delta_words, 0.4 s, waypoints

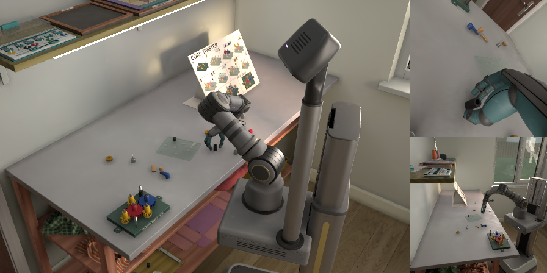R 48 1090 1515, 0 100 0, -98 0 -20, 26, tips 12 20 105, 20 59 105, 5 59 106. Base. Camera 1110, 0 57 82, 100 0 0

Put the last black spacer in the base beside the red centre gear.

R right 0 tipaway 0 close 11t500506500i500495500m500494500 B500500500
